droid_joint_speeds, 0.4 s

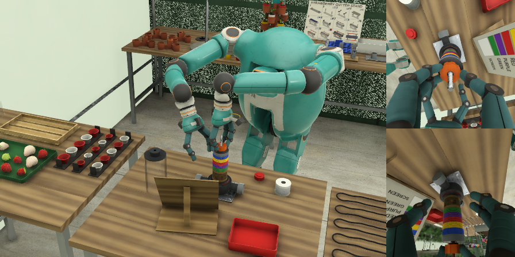R joints 81 34 -55 70 89 -73 -125, 578 -3 130, 7 47 -88, -99 14 0, 74, tips 0 -46 146, 12 45 147, -12 45 147. L joints 102 34 -75 58 -85 92 42, 590 85 202, 1 -1 -100, 100 -6 1, 29, tips 0 24 145, 12 -23 146, -12 -21 146. Torso joints 473. Base. Camera 1661 782 975, -69 -53 -49, -61 79 1

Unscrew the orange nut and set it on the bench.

[0.00, 0.00, 0.00, 0.01, 0.00, 0.00, 0.01, 0.41, 0.000, 0.000, 0.000, 0.000, 0.000, 0.000, 0.000, 0.000, 0.000, 0.02, 0.01, -0.05, 0.01, 0.04, -0.02, 2.20, 0.89, 0.000, 0.000, 0.000, 0.000, 0.000, 0.000, 0.000, 0.000, 0.000, 0.000, 0.000, 0.000, 0.000]
